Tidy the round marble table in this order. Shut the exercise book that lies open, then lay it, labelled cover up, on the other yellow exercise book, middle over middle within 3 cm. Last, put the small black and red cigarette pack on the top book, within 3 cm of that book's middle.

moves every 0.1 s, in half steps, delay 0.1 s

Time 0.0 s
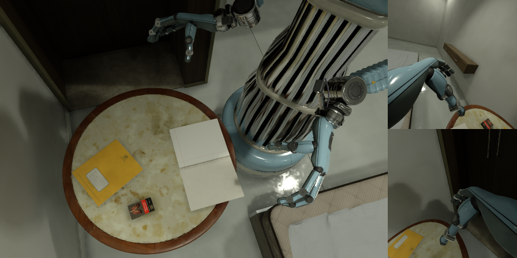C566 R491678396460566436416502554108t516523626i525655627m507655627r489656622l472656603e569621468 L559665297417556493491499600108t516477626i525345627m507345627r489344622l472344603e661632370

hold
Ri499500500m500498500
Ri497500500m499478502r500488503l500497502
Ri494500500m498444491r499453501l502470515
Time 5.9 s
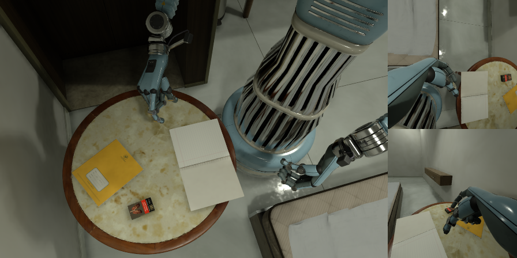C566 R490698354546583469457490410037t516546628i516631627m507569582r491563571l480561562e510625460 L577705311415534540488413549028t516433626i525389627m506388627r489388622l472385606e673651356

R500540500e496534500 L500540500e497544505
R502540501e496534500 L502540501e496544507
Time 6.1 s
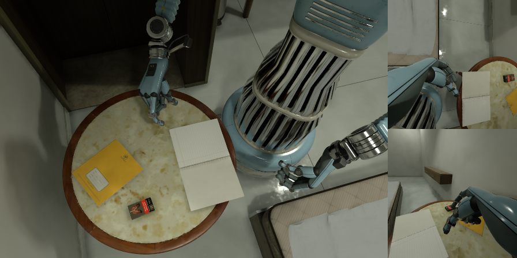C566 R490703354546583469457491410037t516546628i516631627m507569582r491563571l480561562e509629460 L577710311415534540488413549028t516433626i525389627m506388627r489388622l472385606e673656356

R502542501e497534498 L502542501503500499500e494544506
R500540500e497534498 L500540500e495542504
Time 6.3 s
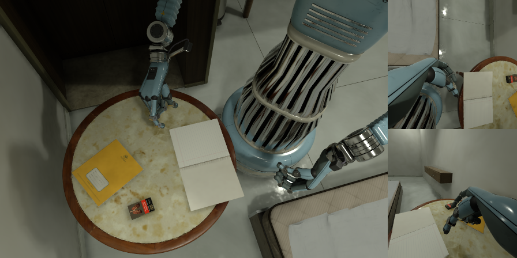C566 R490707354546583469457490410037t516546628i516631627m507569582r491563571l480561562e509632459 L577714311415534540488413548028t516433626i525389627m506388627r489388622l472385606e673661357

R500538500e497534498 L498538499500500500500e497542505
R500538500e497534498 L500540500e497542508
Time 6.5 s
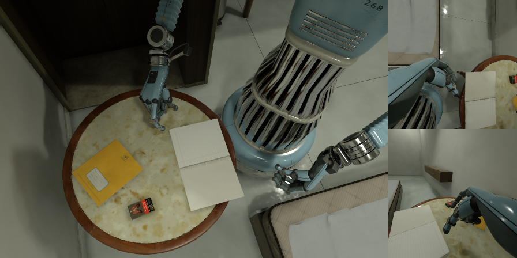C566 R490712354546583469457490410037t516546628i516631627m507569582r491563571l480561562e508636459 L577719311415534541488413548028t516433626i525389627m506388627r489388622l472385606e672666358

R500540500e497534498 L500540500e496542510
R500538500e497532498 L500536500e496542507
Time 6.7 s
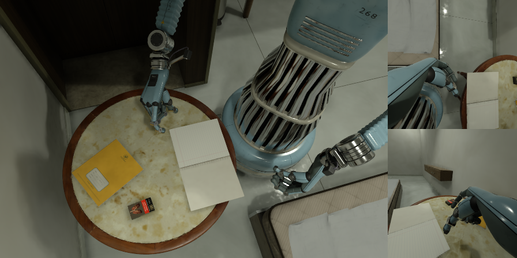C566 R490716354546583469457490410037t516546628i516631627m507569582r491563571l480561562e508640459 L577724311415534540488413548028t516433626i525389627m506388627r489388622l472385606e672671358

R502538501e497532498 L500538500e496542507
R502538501e497532498 L500538500e496542507
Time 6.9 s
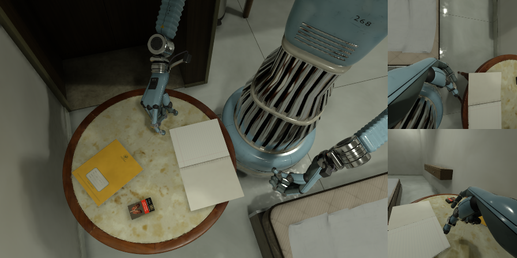C566 R490720354546583469457490410037t516546628i516631627m507569582r491563571l480561562e507644459 L577728311415534540488413548028t516433626i525389627m506388627r489388622l472385606e671675359

R500538500e497532498 L500538500e495542508
R498536499e495532497 L500536500e494542510
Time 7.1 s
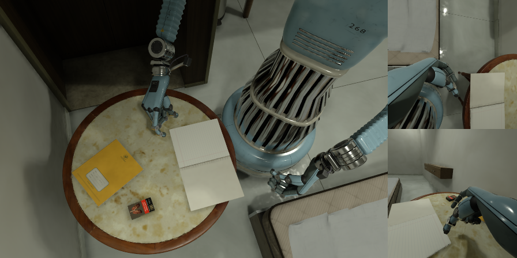C566 R491725354546583469457490410037t516546628i516631627m507569582r491563571l480561562e507648458 L577732311415534541488413548028t516433626i525389627m506388627r489388622l472385606e670680360

R500534500e494530498 L500534500e494542510
R501528498499500502500e493526500 L500530500e494542510
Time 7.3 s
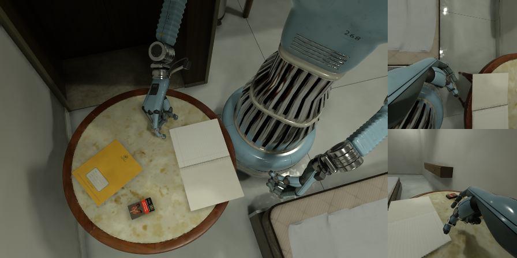C566 R490729354546583469457490410037t516546628i516631627m507569582r491563571l480561562e506651458 L577736311415534540488413548028t516433626i525389627m506388627r489388622l472385606e670685361

R501520498e493518500 L500520500499500502500e494536510
R500510500e494508498 L498510499e492522512
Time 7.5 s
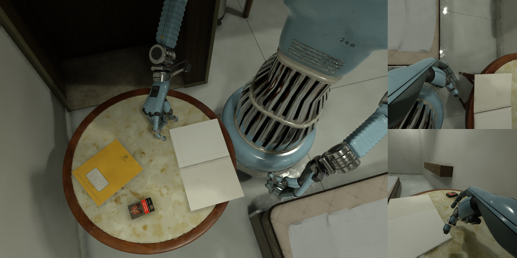C566 R490732354545584469457490410037t516546628i516631627m507569582r491563571l480561562e505654458 L577739311415534540488413548028t516433626i525389627m506388627r489388622l472385606e669689362

R500502500 L498502499e492508509
L500500500e497500505
